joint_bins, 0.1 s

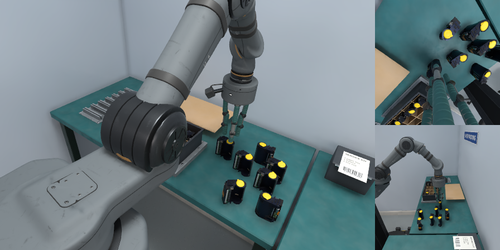R joints 6 -9 46 92 -13 50 -7, 630 5 110, 0 0 -100, -6 -100 0, 33. Torso joints 798. Base. Camera -7 -240 613, 68 45 -58, 57 -82 4

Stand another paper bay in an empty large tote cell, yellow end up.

128 128 130 129 129 124 129 65 128 128 128 128
